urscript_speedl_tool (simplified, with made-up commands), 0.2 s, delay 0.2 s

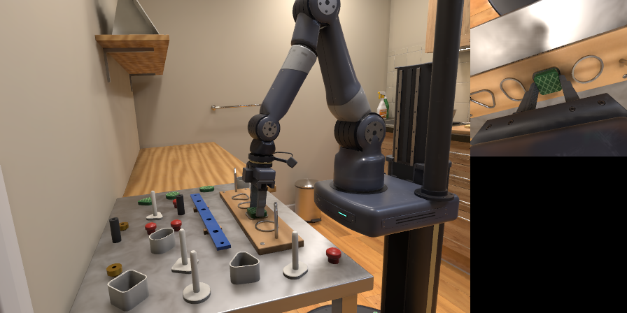R 43 304 752, -12 99 -3, 25 0 -97, 45. Base. Camera 342, -1 20 98, 100 6 0

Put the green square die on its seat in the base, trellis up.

speedl(in_tool([0.000, 0.000, 0.000, 0.00, 0.00, 0.00]), a=5)
rq_move(173)
set_base([0.000, 0.000, 0.00])
